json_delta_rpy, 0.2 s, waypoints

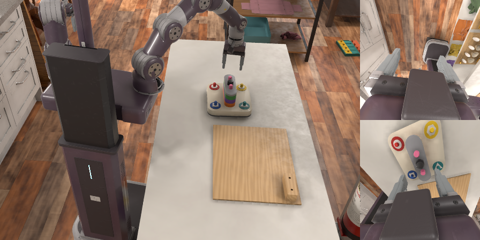R 391 -503 216, 0 1 -100, 5 -100 -1, 70. L 436 353 287, 0 0 -100, 0 -100 0, 94. Base. Camera -1220 -594 1219, 75 16 -64, 22 -98 1

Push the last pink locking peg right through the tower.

{"done": true}
